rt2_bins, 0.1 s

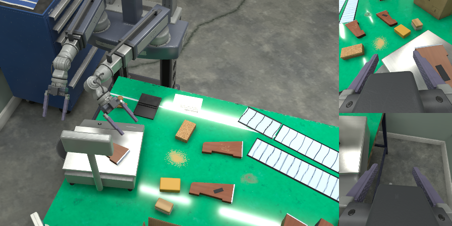R 649 -128 144, 74 5 -67, 7 -100 0, 80. L 619 224 174, 31 78 -54, 93 -37 0, 80. Camera 1522 653 1550, -59 -16 -79, -29 96 2

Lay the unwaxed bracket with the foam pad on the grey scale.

1 128 128 128 128 128 128 0 128 128 128 128 128 128 0
